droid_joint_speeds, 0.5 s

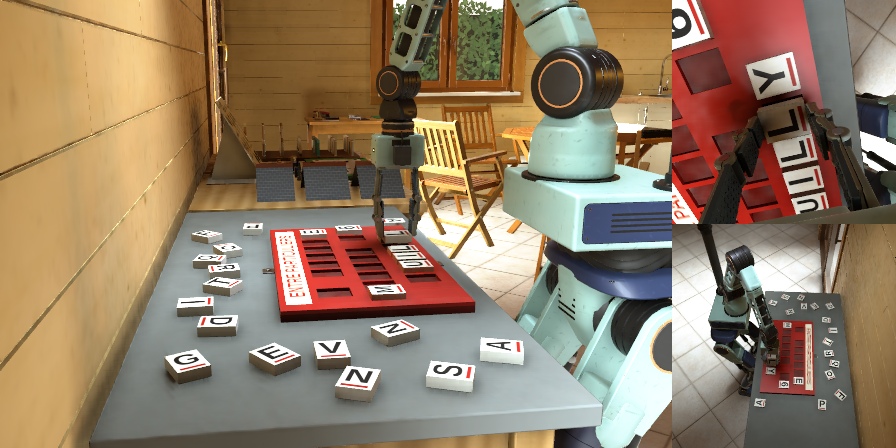R joints 54 26 4 132 -4 22 43, 254 -269 49, 0 1 -100, -100 -1 0, 53. Torso joints 370. Base. Camera 531 994 359, -12 -97 -23, -99 12 0

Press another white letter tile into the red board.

[-0.01, 0.08, -0.02, 0.00, -0.01, -0.08, 0.00, 0.68, 0.000, 0.000, 0.000, 0.000]
